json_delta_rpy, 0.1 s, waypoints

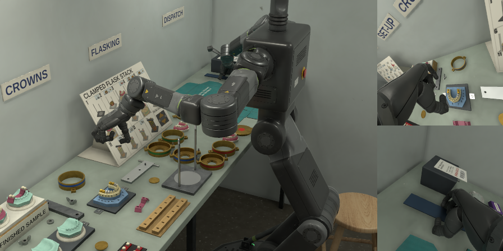R 460 -725 4, 29 -4 -96, -5 -100 3, 19, tips 17 23 107, 17 69 108, 6 45 63, -10 43 55, -22 42 51. L 373 482 194, 0 0 -100, -90 -43 0, 28, tips 16 -17 107, 16 -77 107, 7 -43 74, -10 -40 66, -21 -39 60. Base. Camera -445 1680 944, 38 -82 -43, -91 -42 0

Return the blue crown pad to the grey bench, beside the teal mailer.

{"right": {"position": {"x": -0.7, "y": -0.5, "z": -4.5}, "rotation": {"roll": -0.1, "pitch": 0.0, "yaw": -0.1}, "grip": 0.04, "thumb": {"thumb_x": -0.2, "thumb_y": 6.0, "thumb_z": -2.1}, "index": {"index_x": 0.6, "index_y": -6.1, "index_z": -2.6}, "middle": {"middle_x": 0.0, "middle_y": 0.0, "middle_z": -0.1}, "ring": {"ring_x": -0.1, "ring_y": 0.2, "ring_z": -0.3}, "little": {"little_x": 0.4, "little_y": 0.0, "little_z": 0.0}}, "left": {"position": {"x": -0.2, "y": 0.1, "z": 0.0}, "thumb": {"thumb_x": -0.1, "thumb_y": 0.2, "thumb_z": 0.0}, "index": {"index_x": -0.2, "index_y": 0.0, "index_z": -0.1}, "middle": {"middle_x": 0.0, "middle_y": 0.0, "middle_z": 0.1}, "ring": {"ring_x": -0.1, "ring_y": 0.3, "ring_z": -0.7}, "little": {"little_x": -0.6, "little_y": 0.2, "little_z": -0.6}}, "base": {"forward": -0.7, "left": -0.1, "turn_left": 0.0}}
